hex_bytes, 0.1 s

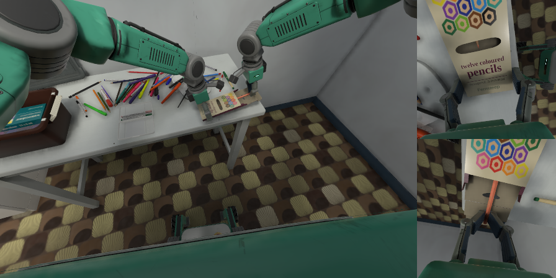R 181 439 515, 23 97 7, -28 -1 96, 7. L -10 489 459, 23 97 7, 28 0 -96, 88. Base. Camera 506, 0 84 54, 100 0 0

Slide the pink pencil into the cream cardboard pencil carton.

8967FD7FE7FE80E800F53800800800800800800429800800800
